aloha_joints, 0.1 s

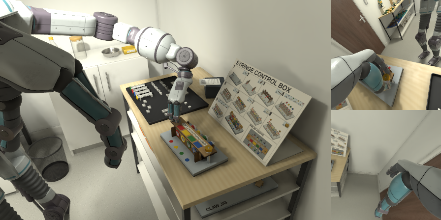R joints 76 68 -35 119 -109 96 -139, 591 -364 534, 0 0 -100, 100 0 0, 119, tips 21 -14 152, 30 130 154, 6 130 155. L joints 71 55 -77 81 113 -71 -84, 643 327 100, -2 2 -100, 16 99 1, 25, tips 22 -35 153, 33 -79 154, 8 -81 154. Torso joints 557. Base. Camera 770 -581 729, -16 82 -54, 99 15 -7
[1.241, 0.963, -1.343, 1.407, 1.971, -1.235, -1.468, 0.21, 0.022, -0.035, 0.153, 0.033, -0.079, 0.154, 0.008, -0.081, 0.154, 1.319, 1.182, -0.615, 2.085, -1.901, 1.668, -2.434, 1.00, 0.021, -0.014, 0.152, 0.030, 0.130, 0.154, 0.006, 0.130, 0.155, 0.557, 0.000, 0.000, 0.000]

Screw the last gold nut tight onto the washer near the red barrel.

[1.200, 1.071, -1.345, 1.560, 1.902, -0.929, -1.076, 0.20, 0.021, -0.035, 0.153, 0.033, -0.078, 0.153, 0.008, -0.081, 0.154, 1.320, 1.181, -0.615, 2.084, -1.902, 1.670, -2.435, 1.00, 0.021, -0.014, 0.152, 0.030, 0.130, 0.154, 0.006, 0.130, 0.155, 0.557, 0.000, 0.000, 0.000]
